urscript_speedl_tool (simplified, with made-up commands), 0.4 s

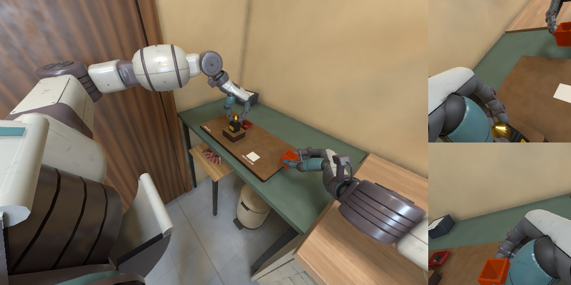R 276 375 339, -48 57 66, 81 0 59, 34, tips 22 29 153, 29 83 154, 6 83 155. L 101 350 572, 0 100 0, -100 0 -7, 19, tips 20 -36 153, 34 -75 154, 8 -76 154. Base. Camera 470, 0 66 75, 100 0 0

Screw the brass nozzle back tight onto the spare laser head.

right: speedl(in_tool([0.000, 0.000, 0.000, 0.00, 0.00, 0.00]), a=5)
right: rq_move(214)
right: set_thumb([0.000, 0.000, 0.000])
right: set_index([0.000, 0.000, 0.000])
right: set_middle([0.000, 0.000, 0.000])
left: speedl(in_tool([-0.006, 0.002, 0.001, 0.00, -0.01, 1.52]), a=5)
left: rq_move(246)
left: set_thumb([0.000, 0.000, 0.000])
left: set_index([0.000, 0.000, 0.000])
left: set_middle([0.000, 0.000, 0.000])
set_base([0.000, 0.000, 0.000])
